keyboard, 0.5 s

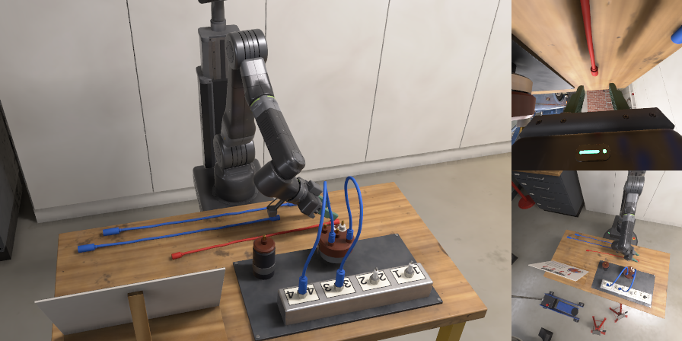R 208 986 1152, 74 64 21, -28 0 96, 46. Base. Camera 1043, 0 59 80, 100 0 0

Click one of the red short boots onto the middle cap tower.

> d10 f27 w1 e1 x20
